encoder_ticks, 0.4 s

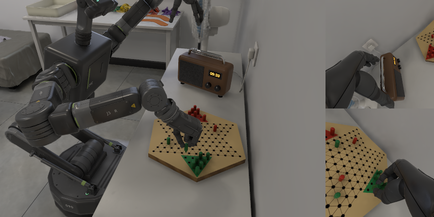R joints 125 59 -94 88 92 -65 11, 634 -314 80, 0 0 -100, 94 34 0, 1, tips 15 35 124, 17 57 125, 7 45 63, -10 42 56, -22 42 51. L joints 154 33 -86 87 98 -100 55, 512 137 330, 0 0 -100, -100 0 0, 96, tips 15 12 123, 21 -106 124, 4 -106 125, -13 -107 122, -28 -104 102. Torso joints 106. Base. Camera 734 -895 625, -24 78 -57, 96 29 0
3465,2717,974,3050,3098,1314,2170,1,15,35,124,17,57,125,7,45,63,-10,42,56,-22,42,51,3795,2425,1074,3040,3158,911,2675,96,15,12,123,21,-106,124,4,-106,125,-13,-107,122,-28,-104,102,106,0,0,2048

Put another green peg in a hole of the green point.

3440,2726,970,3067,3079,1340,2179,0,16,45,120,18,47,122,7,45,63,-10,44,55,-21,41,52,3795,2425,1075,3040,3158,910,2675,96,15,12,123,21,-106,124,4,-106,125,-13,-107,122,-28,-104,102,106,0,0,2048
